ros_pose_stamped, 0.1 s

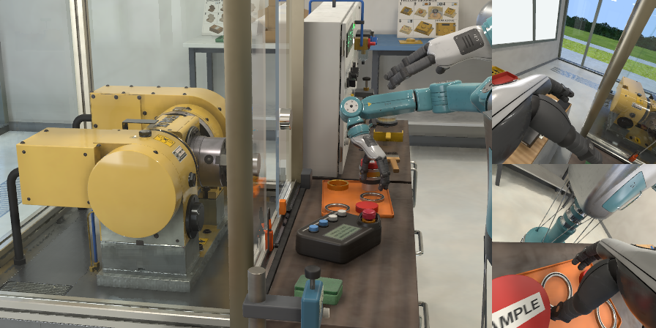R 372 -463 60, 0 0 -100, -50 86 0, 81, tips 15 -1 124, 21 95 125, 4 95 125. L 401 333 519, 44 -67 -60, -82 -57 4, 96, tips 15 12 123, 21 -106 124, 4 -106 125. Base. Camera 628 1638 750, 5 -96 -29, -100 -5 -1
right_pose: {position: {x: 0.3717, y: -0.4627, z: 0.0599}, orientation: {x: 0.260, y: -0.966, z: 0.001, w: 0.001}}
right_gripper: {position: 0.0814}
right_thumb: {thumb_x: 0.0152, thumb_y: -0.0014, thumb_z: 0.1244}
right_index: {index_x: 0.0214, index_y: 0.0949, index_z: 0.1254}
right_middle: {middle_x: 0.0038, middle_y: 0.0950, middle_z: 0.1254}
left_pose: {position: {x: 0.4007, y: 0.3329, z: 0.5190}, orientation: {x: 0.796, y: -0.408, z: 0.388, w: 0.221}}
left_gripper: {position: 0.0960}
left_thumb: {thumb_x: 0.0151, thumb_y: 0.0119, thumb_z: 0.1231}
left_index: {index_x: 0.0212, index_y: -0.1056, index_z: 0.1243}
left_middle: {middle_x: 0.0041, middle_y: -0.1062, middle_z: 0.1253}
base: {forward: 0.0000, left: 0.0000, turn_left: 0.000}

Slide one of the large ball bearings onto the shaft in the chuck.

right_pose: {position: {x: 0.3729, y: -0.4621, z: 0.0408}, orientation: {x: 0.260, y: -0.966, z: 0.001, w: 0.001}}
right_thumb: {thumb_x: 0.0156, thumb_y: -0.0016, thumb_z: 0.1245}
right_index: {index_x: 0.0214, index_y: 0.0948, index_z: 0.1255}
right_middle: {middle_x: 0.0039, middle_y: 0.0946, middle_z: 0.1253}
base: {forward: 0.0000, left: -0.0001, turn_left: 0.000}
